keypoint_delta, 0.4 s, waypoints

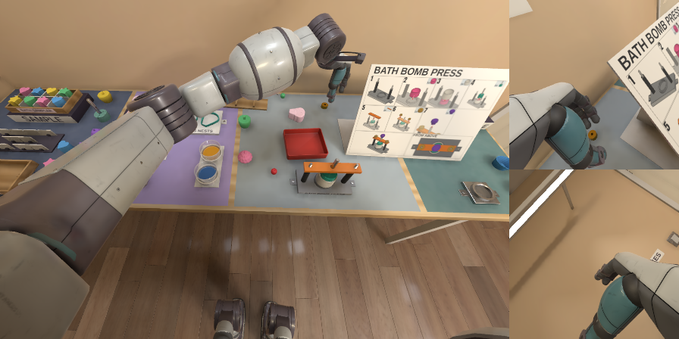R 465 -63 301, -73 -5 69, 68 -20 71, 119, tips 21 -14 152, 30 130 154, 6 130 155. L 299 453 612, 18 98 -7, -55 4 -83, 45, tips 22 -24 153, 34 -90 155, 9 -89 154. Base. Head 4 59. Camera 591, 0 85 52, 100 0 0

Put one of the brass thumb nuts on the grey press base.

R500500500501499500501500500 L539574568454501524463506506t499499500i500500500m500499500 B500500500
